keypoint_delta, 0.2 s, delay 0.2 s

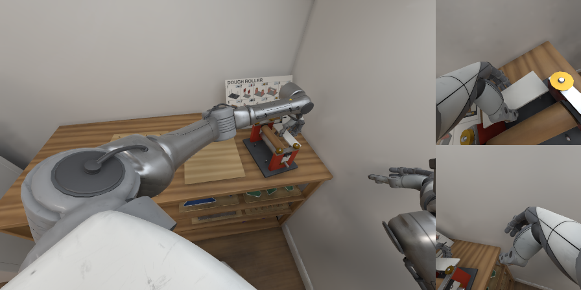R 463 381 239, -11 70 70, 99 1 15, 50, tips 13 18 134, 25 84 135, 6 84 136, -11 84 132. L 351 558 588, -24 97 -8, -92 -25 -30, 53, tips 13 -14 134, 25 -83 135, 6 -83 135, -12 -83 131. Base. Head 36 47. Camera 688, 0 73 68, 100 0 0

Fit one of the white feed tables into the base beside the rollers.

R500500500505500500496500499t500500500i500500500m500500500r500500500 L497505499513504504486497496t499477496i499512498m500507499r500503499 B500500500 E499500
